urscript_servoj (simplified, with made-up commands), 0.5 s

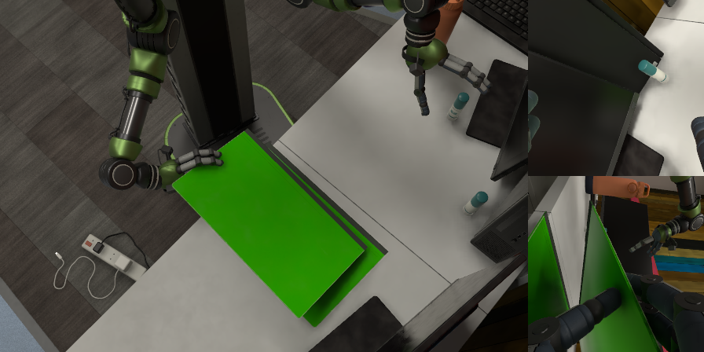R joints 47 -20 95 50 -100 -129, 309 -170 105, 26 96 8, -20 -3 98, 0, tips 0 -3 142, 12 10 147, -12 8 146. L joints 20 -7 134 21 -106 19, 516 320 278, 84 17 -51, -35 -54 -76, 126, tips 0 75 145, 12 -74 147, -12 -74 147. Torso joints 756. Camera 834 -304 1378, -32 16 -93, 51 86 -3
right: servoj([0.8209, -0.3501, 1.6557, 0.8762, -1.7373, -2.2551])
right: rq_move(255)
right: set_thumb([0.000, -0.003, 0.142])
right: set_index([0.012, 0.010, 0.147])
right: set_middle([-0.012, 0.008, 0.146])
left: servoj([0.3469, -0.1181, 2.3363, 0.3655, -1.8500, 0.3375])
left: rq_move(0)
left: set_thumb([0.000, 0.075, 0.145])
left: set_index([0.012, -0.074, 0.147])
left: set_middle([-0.012, -0.074, 0.147])
set_torso([0.756])

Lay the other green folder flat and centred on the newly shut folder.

right: servoj([0.6199, -0.3600, 1.6452, 0.5683, -1.5428, -2.0697])
right: set_thumb([0.000, 0.015, 0.132])
right: set_index([0.012, -0.016, 0.131])
right: set_middle([-0.012, -0.013, 0.134])
left: servoj([0.3478, -0.1181, 2.3363, 0.3666, -1.8503, 0.3368])
